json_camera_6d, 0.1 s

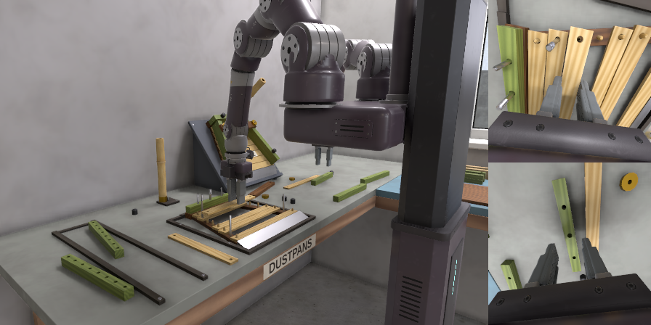R 347 1 1503, 0 98 19, -81 -11 57, 39. L -25 116 1096, 0 98 20, 76 12 -64, 26. Base. Camera 388, 0 -98 -20
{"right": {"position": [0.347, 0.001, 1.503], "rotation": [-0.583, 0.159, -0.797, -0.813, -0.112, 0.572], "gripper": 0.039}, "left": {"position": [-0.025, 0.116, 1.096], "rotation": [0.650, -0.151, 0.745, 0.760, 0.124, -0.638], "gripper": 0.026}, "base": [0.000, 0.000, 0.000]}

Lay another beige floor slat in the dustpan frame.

{"right": {"position": [0.347, 0.005, 1.503], "rotation": [-0.576, 0.167, -0.800, -0.818, -0.113, 0.564], "gripper": 0.039}, "left": {"position": [-0.025, 0.120, 1.096], "rotation": [0.650, -0.150, 0.745, 0.760, 0.124, -0.638], "gripper": 0.000}, "base": [0.000, 0.000, 0.000]}
